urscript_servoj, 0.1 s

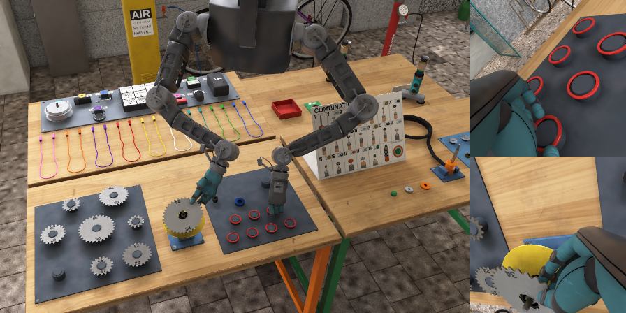R joints 51 14 -78 80 7 -87 -97, 629 -93 132, 92 -36 -14, -18 -9 -98, 0, tips 14 41 123, 24 54 124, 6 52 124, -11 43 56. L joints 44 47 -84 103 13 -60 83, 499 184 7, 1 0 -100, -100 -9 -1, 23, tips 16 -20 106, 16 -73 107, 6 -43 74, -10 -40 66. Torso joints 460. Base. Camera 1690 255 1303, -74 -14 -65, -20 98 2
servoj([0.8910, 0.2517, -1.3532, 1.3958, 0.1296, -1.5257, -1.6943]) # right
rq_move(255) # right
set_thumb([0.014, 0.041, 0.123]) # right
set_index([0.024, 0.054, 0.124]) # right
set_middle([0.006, 0.052, 0.124]) # right
set_ring([-0.011, 0.043, 0.056]) # right
servoj([0.7731, 0.8172, -1.4722, 1.7955, 0.2187, -1.0505, 1.4513]) # left
rq_move(194) # left
set_thumb([0.016, -0.020, 0.106]) # left
set_index([0.016, -0.073, 0.107]) # left
set_middle([0.006, -0.043, 0.074]) # left
set_ring([-0.010, -0.040, 0.066]) # left
set_torso([0.460])
set_base([0.000, 0.000, 0.0000])

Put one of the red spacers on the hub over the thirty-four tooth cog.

servoj([0.8831, 0.2496, -1.3594, 1.3985, 0.1228, -1.5275, -1.6857]) # right
rq_move(254) # right
set_thumb([0.015, 0.063, 0.113]) # right
set_index([0.022, 0.045, 0.120]) # right
set_middle([0.005, 0.041, 0.118]) # right
servoj([0.7727, 0.8175, -1.4727, 1.7964, 0.2185, -1.0512, 1.4515]) # left
set_thumb([0.016, -0.021, 0.106]) # left
set_index([0.017, -0.072, 0.108]) # left
set_base([0.000, 0.000, 0.0002])
